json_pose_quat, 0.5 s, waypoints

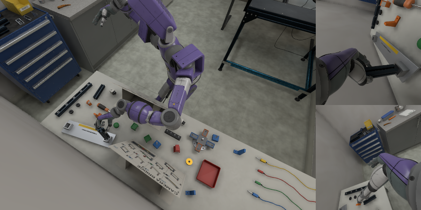R 363 -353 481, 78 31 -54, 16 -94 -31, 96, tips 15 -12 123, 24 105 124, 6 106 125, -10 40 66. L 619 185 162, 57 50 -66, -68 73 -4, 24, tips 12 -28 124, 23 -67 125, 6 -68 124, -10 -44 55. Base. Camera 511 663 1063, -26 -45 -85, -87 50 1
{"right": {"position": [0.363, -0.353, 0.481], "rotation": [0.175, -0.877, -0.002, -0.447], "gripper": 0.096, "thumb": [0.015, -0.012, 0.123], "index": [0.024, 0.105, 0.124], "middle": [0.006, 0.106, 0.125], "ring": [-0.010, 0.040, 0.066]}, "left": {"position": [0.619, 0.185, 0.162], "rotation": [0.392, -0.343, 0.843, 0.135], "gripper": 0.024, "thumb": [0.012, -0.028, 0.124], "index": [0.023, -0.067, 0.125], "middle": [0.006, -0.068, 0.124], "ring": [-0.010, -0.044, 0.055]}, "base": [0.000, 0.000, 0.000]}

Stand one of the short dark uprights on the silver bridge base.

{"right": {"rotation": [0.176, -0.878, -0.001, -0.446]}, "left": {"position": [0.621, 0.184, 0.158], "gripper": 0.009, "thumb": [0.015, -0.055, 0.114], "index": [0.022, -0.053, 0.121], "middle": [0.006, -0.056, 0.120], "ring": [-0.010, -0.043, 0.056]}}
